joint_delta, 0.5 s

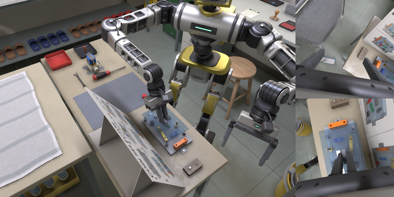R joints 91 28 -101 98 -93 57 8, 472 -10 76, 17 35 -92, 89 -45 0, 11. L joints 69 55 -52 97 -114 87 28, 552 299 181, 47 -5 -88, -11 -99 0, 110. Torso joints 365. Base. Camera 1008 202 803, -61 -33 -73, -47 88 0

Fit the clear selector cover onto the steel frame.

R491499496497491493500489 B500500500
